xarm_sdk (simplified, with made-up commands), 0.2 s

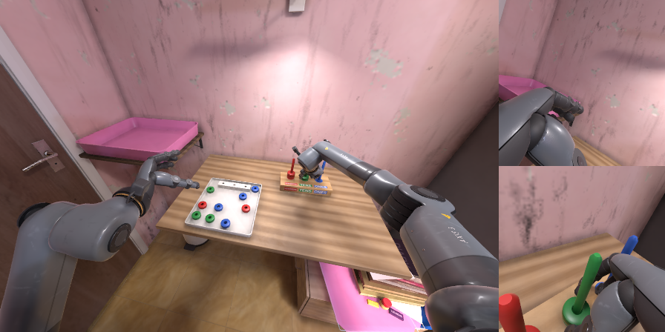R 759 -389 68, 37 13 -92, 24 -97 -4, 25, tips 16 18 123, 26 74 125, 6 45 63, -14 42 57. L 520 116 333, 61 -68 -42, -80 -52 -30, 96, tips 17 13 122, 29 -106 124, 6 -107 125, -18 -107 121. Camera 138 -12 601, 81 -11 -58, -13 -99 0
right.set_servo_cartesian([759.0, -388.5, 68.3, -177.4, -22.9, 12.8])
right.set_gripper_position(217)
right.move_thumb(16.5, 18.4, 123.3)
right.move_index(26.0, 74.0, 125.1)
right.move_middle(5.6, 44.9, 63.2)
right.move_ring(-13.5, 42.3, 56.8)
left.set_servo_cartesian([519.9, 115.9, 332.6, -144.1, -58.8, -88.3])
left.set_gripper_position(850)
left.move_thumb(16.8, 12.6, 122.0)
left.move_index(29.1, -105.9, 123.5)
left.move_middle(5.6, -106.9, 124.6)
left.move_ring(-18.0, -107.0, 121.0)

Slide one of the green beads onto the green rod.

right.set_servo_cartesian([746.8, -383.8, 84.0, -177.4, -22.9, 12.8])
right.set_gripper_position(303)
right.move_thumb(16.4, 12.1, 123.3)
right.move_index(27.0, 82.0, 125.1)
right.move_middle(5.6, 44.9, 69.2)
right.move_ring(-13.5, 41.3, 61.8)
left.set_servo_cartesian([519.7, 116.1, 332.7, -144.1, -58.8, -88.4])
